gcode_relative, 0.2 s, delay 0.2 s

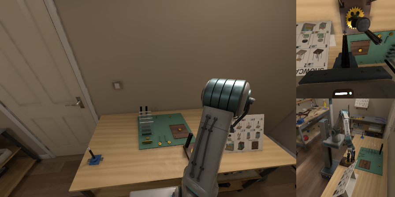R 447 -341 254, 28 1 -96, -2 100 0, 20. Base. Camera 12 143 811, 83 -7 -55, -9 -100 0

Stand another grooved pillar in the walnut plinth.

G91 G1 X-0.2 Y0.1 Z-32.6 A0.0 B0.0 C0.0 S8.8
